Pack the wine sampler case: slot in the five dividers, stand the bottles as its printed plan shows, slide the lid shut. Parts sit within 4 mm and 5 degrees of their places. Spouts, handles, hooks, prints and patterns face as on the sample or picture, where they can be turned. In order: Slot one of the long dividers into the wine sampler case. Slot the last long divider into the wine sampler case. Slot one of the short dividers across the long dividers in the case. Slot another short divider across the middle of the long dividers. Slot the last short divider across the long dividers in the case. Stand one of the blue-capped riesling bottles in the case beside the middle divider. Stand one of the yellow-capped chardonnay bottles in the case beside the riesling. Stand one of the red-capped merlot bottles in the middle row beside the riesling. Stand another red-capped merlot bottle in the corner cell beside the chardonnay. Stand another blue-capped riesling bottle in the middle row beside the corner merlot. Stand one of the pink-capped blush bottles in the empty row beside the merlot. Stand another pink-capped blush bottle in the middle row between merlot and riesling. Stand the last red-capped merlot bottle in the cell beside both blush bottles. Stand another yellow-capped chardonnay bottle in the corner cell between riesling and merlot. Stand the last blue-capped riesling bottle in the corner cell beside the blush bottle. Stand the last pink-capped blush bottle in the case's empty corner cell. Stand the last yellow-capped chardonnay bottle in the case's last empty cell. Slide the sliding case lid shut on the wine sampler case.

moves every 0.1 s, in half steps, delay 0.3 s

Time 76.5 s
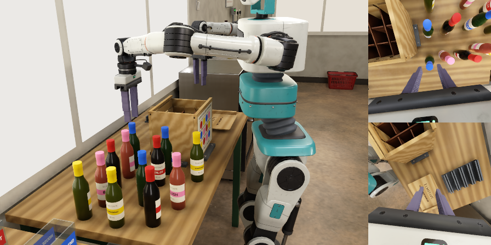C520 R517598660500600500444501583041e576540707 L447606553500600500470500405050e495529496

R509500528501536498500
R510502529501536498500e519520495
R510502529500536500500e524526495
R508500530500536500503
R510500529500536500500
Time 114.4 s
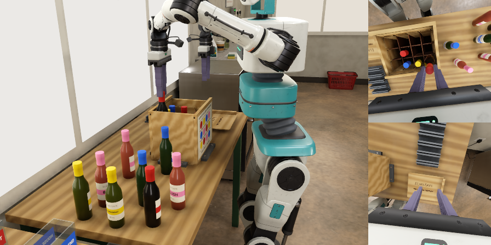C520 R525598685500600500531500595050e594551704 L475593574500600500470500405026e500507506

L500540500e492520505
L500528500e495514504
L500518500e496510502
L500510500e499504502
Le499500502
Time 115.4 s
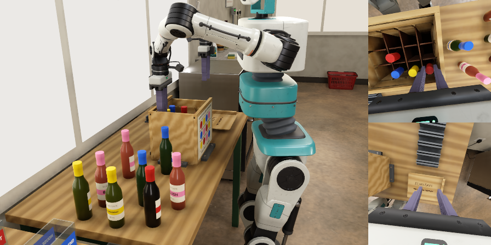C520 R525598685500600500530500595050e594551704 L475612574500600500470500405026e497515508

hold
hold
hold
L500498500
L500486500
L501470498
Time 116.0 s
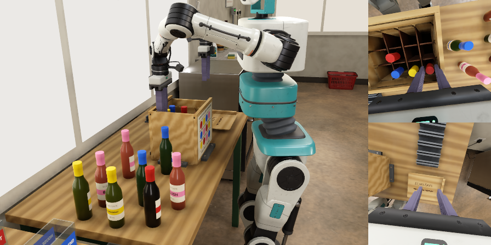C520 R525598685500600500531500595050e594551704 L475612574500600500470500405033e497515508

L500452488
L496442475500500500503
L492454447500496500500e516472449
L485470412497490501507e520474431
L488488402498486499500e520486423
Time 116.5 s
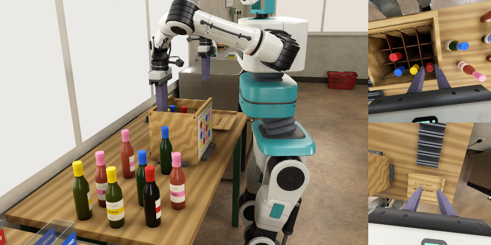C520 R525598685500600500531500595050e594551704 L475604573500600500470500405032e499511504

L487500400498484499500e522496420
L487502400498482499500e526500420
L488502398500482500505e530504422
L487502397500482500500e534502427
L487500397498482499500
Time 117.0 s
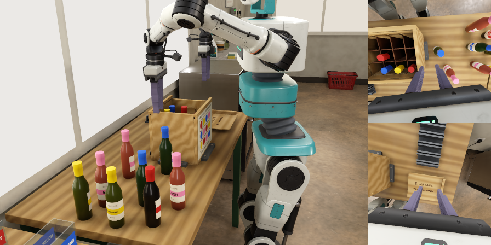C520 R525598685500600500530500595050e594551704 L471599549500600500481500402038e505507483

L488500398498484499500e535524430
L487502397498484499504e536534428
L487502397498482499500e538532436
L486502399497482501503e539534442
L486506399497484501500e538536448
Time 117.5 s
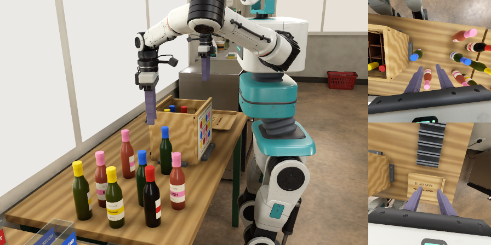C520 R525598685500600500531500595050e594551704 L468599520500600501498501400047e516512462

L487510404500488500500e536526459
L489520424500492500500
L493528449
L496524475e504524489
L498516492e500522493
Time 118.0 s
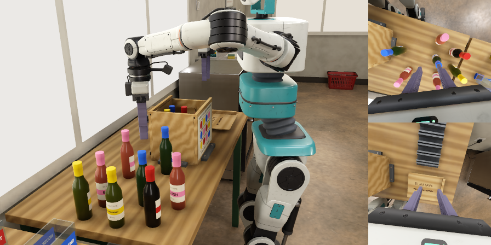C520 R525598685500600500530500595050e594552704 L465601492500600501512501401050e526520449

L499508497
L500502500
hold
hold
L499508502500500500496
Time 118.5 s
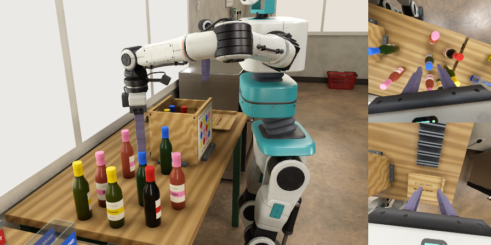C520 R525598685500600500530500595050e594551704 L464606487500600500513500401050e526524447

L500516504500500500489
L501526503
L502532501500500500496
L500528500
L499520502
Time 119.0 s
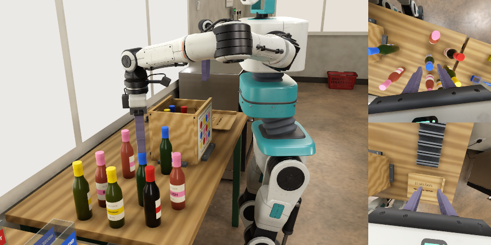C520 R525598685500600500530500595050e594551704 L464608488500600500513500401039e525525447

L500510500
L500504500
hold
L500500500500500500464
hold
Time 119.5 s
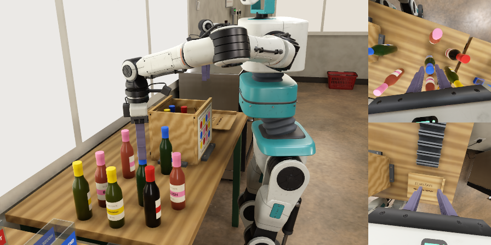C520 R525598685500600500531500595050e594551704 L464614488500600500513500401036e525527447

hold
hold
hold
hold
L500484500
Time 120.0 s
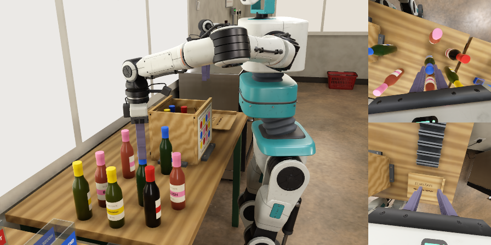C520 R525598685500600500531500595050e594551704 L464614488500600500513500401026e525527447

L501466503
L501440510500504500500
L506420522500506500500
L512414542499510502500e501464510
L517416559499512502500e494460518
L520420565500512500500e488460523
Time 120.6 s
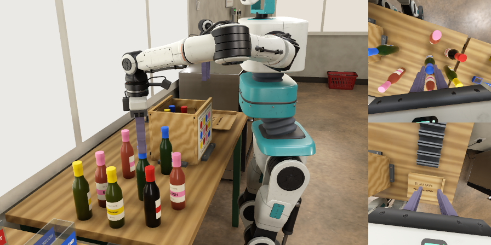C520 R525598685500600500531500595050e594551704 L464605489501600500511500401026e526524448

L519422569501514498500e486462527
L519422569500514500500e486460531
L519422569502512501500e488460532
L522422569502512501500e489460535
L522424569500514500500e486460540
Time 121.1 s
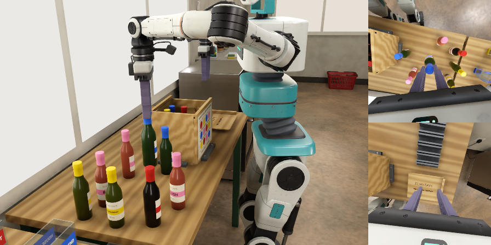C520 R525598685500600500530500595050e594551704 L469582506500600500499500400026e522512455

L522428573500514500500e484460546
L522436580500512500500e486460552
L524450586502512501500e483464557
L527462592502512501500e482468562
L529476596500512500500e481472568
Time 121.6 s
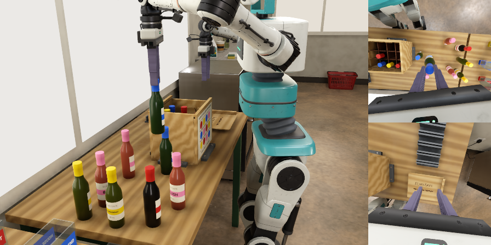C520 R525598685500600500530500595050e594551704 L475561526501600500487500401026e518501467

L530488599500514500500e479478571
L528494598502514501500e481482572
L527498595502512501500e485486572
L525500580500508500500e487490565
L520506561e492494549
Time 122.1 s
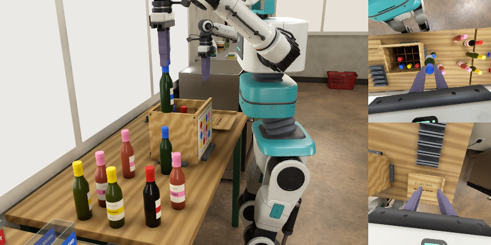C520 R525598685500600500531500595050e594551704 L483554553500600500474500403026e513494486

L509514536
L504520514
L501516503
L500510500
hold
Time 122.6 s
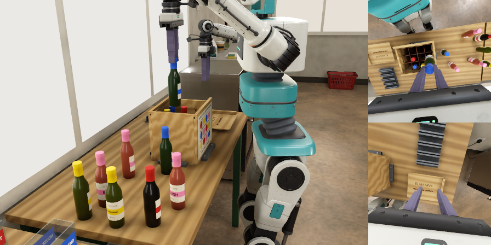C520 R525598685500600500530500595050e594551704 L488557570500600500470500405026e510493498

hold
hold
L501510498
L501526498
L500546500
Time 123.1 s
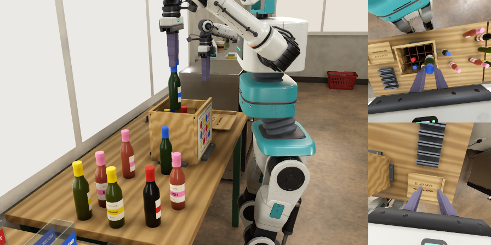C520 R525598685500600500531500595050e594551704 L488559570500600500470500405026e509494498

L500556500
L500554500e489516498
L500548500e493512500
L500544500e491514499
L500544500e490516501
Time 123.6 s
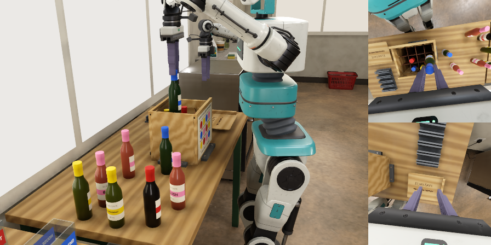C520 R525598685500600500531500595050e594551704 L488570570500600500470500405026e507498497

L500554500e487520502
L503566499e485524505
L501572498e484528507
L500574500e483530509
L500574500e482532510
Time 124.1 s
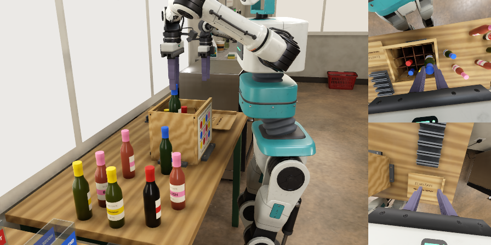C520 R525598685500600500531500595050e594551704 L488585570500600500470500405026e503503498

L500568500e485530510
L500554500e488526509
L500540500e491518507
L502528501
L501520498
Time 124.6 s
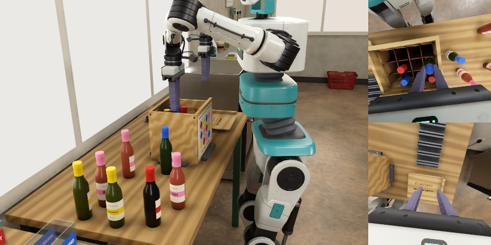C520 R525598685500600500530500595050e594551704 L488606569500600500470500405026e499512500

L500510500
hold
hold
L502502501500500500510
L500502500502500501507
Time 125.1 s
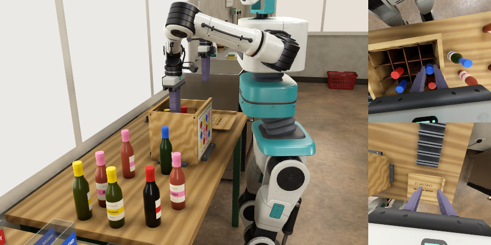C520 R525598685500600500530500595050e594551704 L488612569500600500470500405026e498514501

hold
hold
L499502502500500500500
hold
L501498498
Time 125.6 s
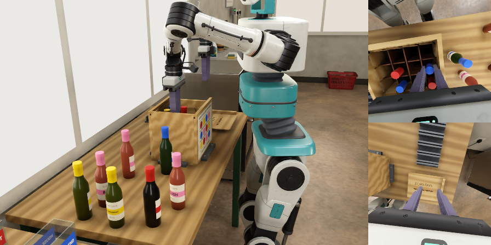C520 R525598685500600500531500595050e594551704 L488612569500600500470500405036e498514501

L501486498
L501468498
L501450491
L501440475500500500503
L501454447500496500503
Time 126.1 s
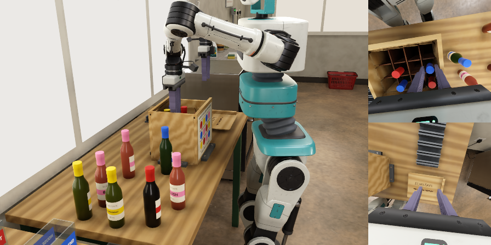C520 R525598685500600500531500595050e594551704 L488609569500600500470500405033e498513500

L499472411497490501507e529478424
L502490402498486499500e534486415
L502498399498484499504e537498410
L503502397498482499500e542506409
L504502395498482499500e548510410
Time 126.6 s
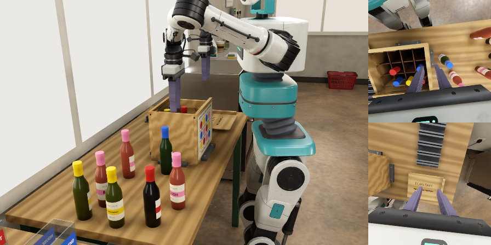C520 R525598684500600500530500595050e594552704 L488599552500600500476500403036e505507483

L504502395498482499500e554514413
L501500396498482499505e558520418
L501502396498482499500e563528421
L503502397498484499500e567544421
L503502397498484499500e569552430
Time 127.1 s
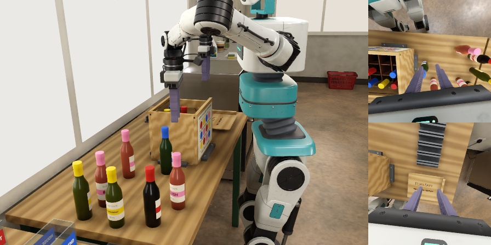C520 R525598685500600500531500595050e594551704 L489599524500600501493501400045e520511458

L501502396497482501505e571552439
L501504396497484501500
L502510402498488499500
L500520421498492499500
L499528446
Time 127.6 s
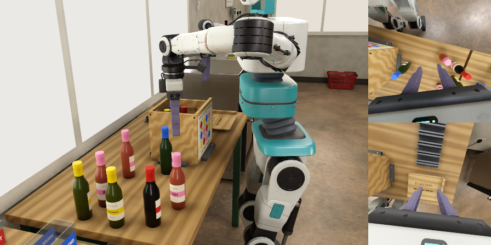C520 R525598685500600500531500595050e594551704 L490600495500600501509501400050e540525439

L500524472497500501500
L499516490
L498508499
hold
hold
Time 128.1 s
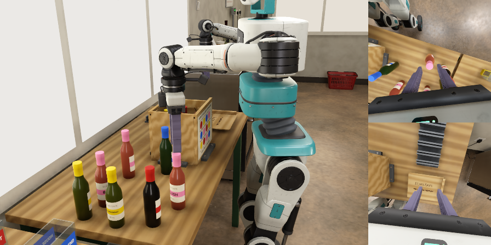C520 R525598685500600500531500595050e594551704 L490605482500600500513500401050e549532435

hold
L502506501500500500495
L502516501500500500489
L502526501
L501532503500500500491
L500528500
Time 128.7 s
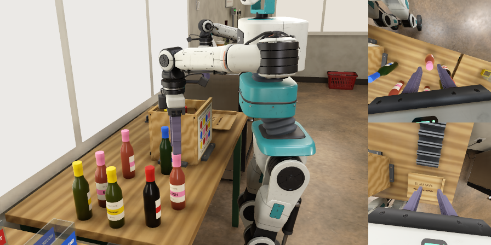C520 R525598685500600500530500595050e594551704 L490607482500600500513500401045e548532435

L500520500e498516499
Le501512498
hold
hold
L500500500500500500464
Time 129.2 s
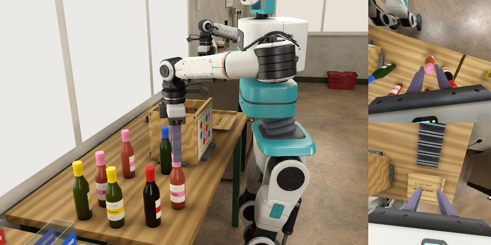C520 R525598685500600500530500595050e594551704 L491614482500600500513500401036e548534435

hold
hold
hold
hold
hold
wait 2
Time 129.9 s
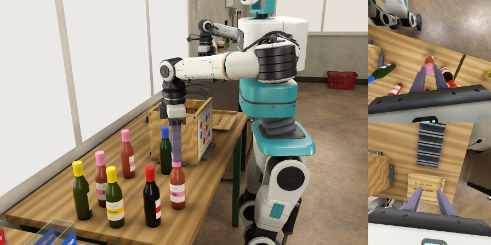C520 R525598685500600500530500595050e594551704 L491614482500600500513500401026e548534435

L500486500
L501468503
L500442512500502500500
L504422525500504500500
L508420549499508502500
L513428568500510500500e467460517
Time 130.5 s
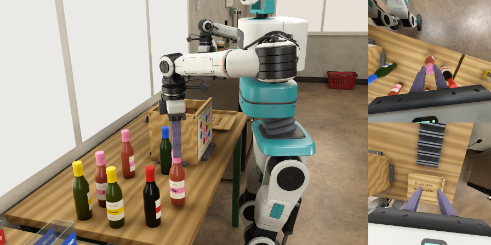C520 R525598685500600500531500595050e594551704 L491607483501600500512500401026e548533435

L514432578500510500500e461450523
L513432580502510501500e459448529
L513434580502510501500
L515434581500510500500
L515434581500510500500
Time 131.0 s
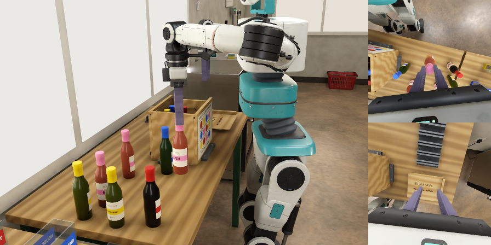C520 R525598685500600500530500595050e594551704 L494586501500600500503500400026e538522441

L513434580502512501500
L513434580502512501500e467444555
L515434581500510500500e471440562
L515440585500510500500e472444567
L515446588502510501500e473452570
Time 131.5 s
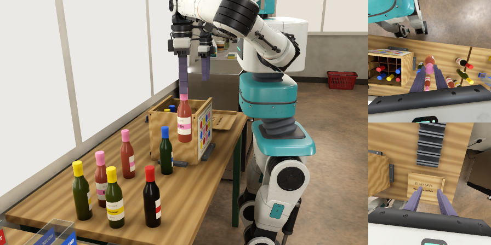C520 R525598685500600500530500595050e594551704 L498568523500600500493500400026e526507454

L515456593502510501500e474458575
L516468595502512501500e475462582
L518480599500512500500e474468587
L519490602500510500500e477474591
L519496602502510501500e481482591
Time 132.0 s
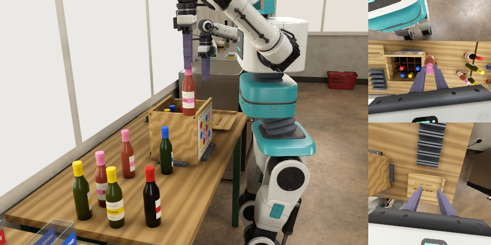C520 R525598685500600500530500595050e594551704 L502555549500600500483500402026e518493476

L519498602502510501500e487486592
L517498601502510501500e491490594
L516498598502510501500e494496592
L512502582e501500577
L511506560500502500500e503502558
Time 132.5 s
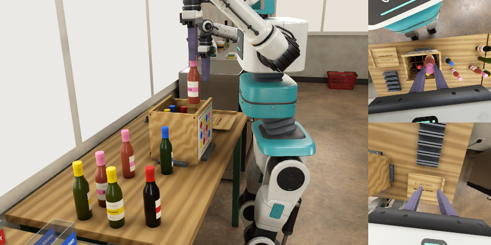C520 R525598685500600500530500595050e594551704 L507554577500600499473499404026e513488503

L506512534e500504532
L501520514e496506511
L499518502e495504501
L500510500e497502498
Le499502497
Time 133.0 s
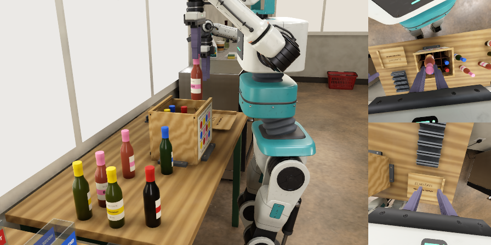C520 R525598685500600500530500595050e594551704 L510557592500600500470499405026e513489517

hold
hold
hold
L501512498
L501528498
L500544500
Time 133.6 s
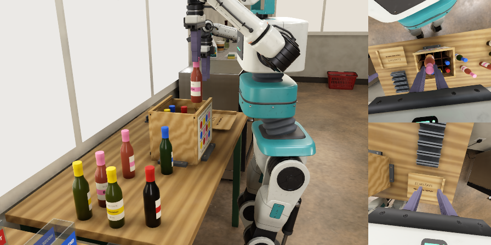C520 R525598685500600500531500595050e594551704 L510559592500600500470500405026e512490517

L500554500e487514502
L500556500e489514503
L500548500e491514504
L500544500e491514504
L500544500e490514506
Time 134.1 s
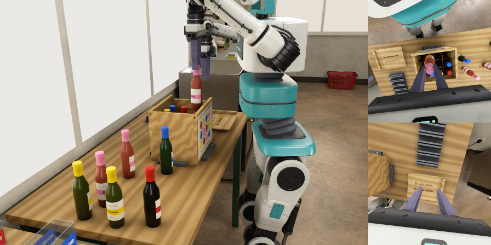C520 R524598685500600500530500595050e594551704 L510570592500600500470500405026e510493517

L501554498e487518506
L500564500e486524512
L500572500e485528514
L500576500e486528515
L501574498e487528518
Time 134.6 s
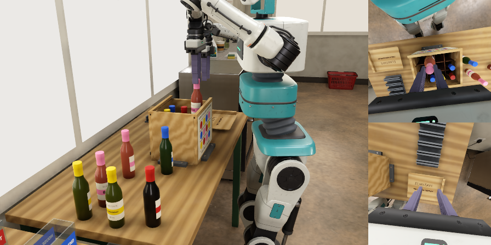C520 R525598685500600500530500595050e594551704 L510585592500600500470500405026e506498520

L501568498e487528518
L500554500e489526514
L500540500e494518510
L500528500e498510508
L500520500
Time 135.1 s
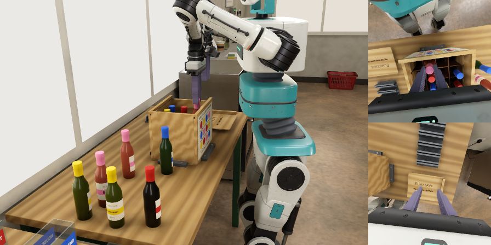C520 R525598685500600500531500595050e594551704 L510606592500600500470500405026e502507525

L500510500
hold
hold
L500498500
hold
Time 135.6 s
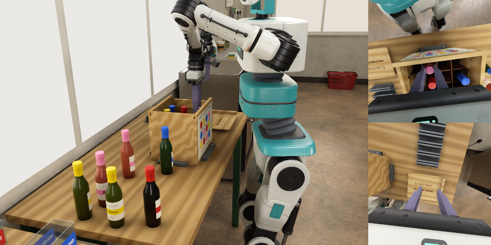C520 R525598685500600500531500595050e594551704 L510612592500600500470500405026e502509526

hold
hold
L500500500500500500510
L500500500500500500507
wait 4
L500494500
L500482500
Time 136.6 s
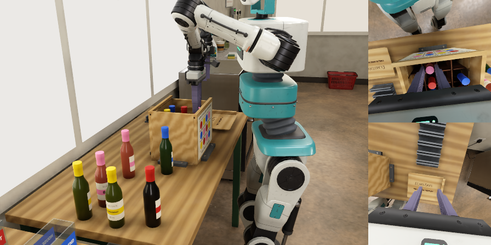C520 R525598685500600500530500595050e594551704 L510612592500600500470500405033e502509526

L498464496
L490444485
L477442468500498500500
L458462445501492498500
L443484427501486498503e499490423
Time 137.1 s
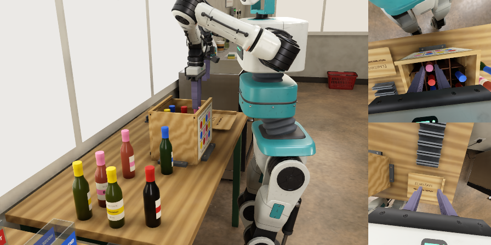C520 R525598685500600500530500595050e594551704 L508604590500600500470500405033e503505522

L438498417500480500500
L435500413499478502505
L435502413498476499500
L435502413498476499500
L434502412499476502500e513506435
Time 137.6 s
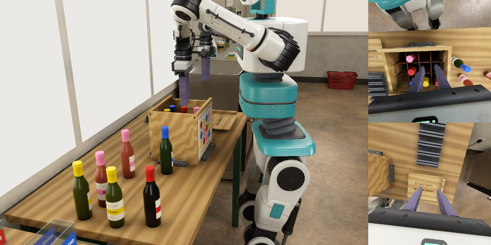C520 R525598685500600500531500595050e594551704 L494599570500600501484501401039e503503501

L434500415499476502503e516504442
L434500415500476500500e514510445
L434500415498476499500
L433500414497476501500
L434502415499476502504
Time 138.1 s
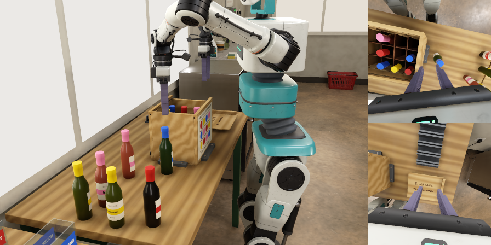C520 R525598685500600500531500595050e594551704 L475599546500600501508501400041e506506482

L435502413499476502500
L434500412499476502500
L434500415499476502500e504528474
L434500415499476502503e500530481
L435502413500476500500e495522492
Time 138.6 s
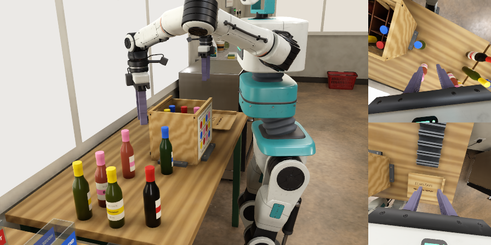C520 R525598685500600500530500595050e594551704 L457599521500600500531500405045e509512471

L434502415500478500500e490522501
L434506415497482501500e486526508
L440512420497486501500e482528515
L451522438499492502500
L468528460
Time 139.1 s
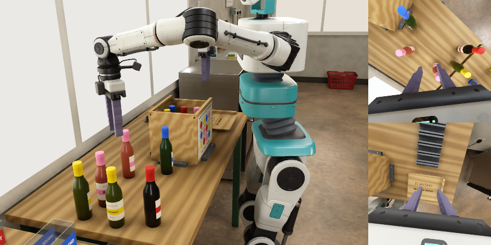C520 R525598685500600500531500595050e594551704 L439600497501600500550500414048e507519469

L482524483
L495514497
L499506502
hold
hold
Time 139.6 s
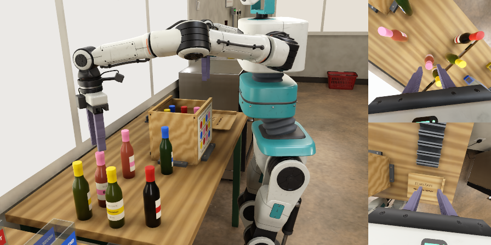C520 R525598685500600500531500595050e594551704 L431606487500600500553500415048e504526472

L501506503500500500497
L502516504500500500491
L501526503
L499532502500500500488
L499528502
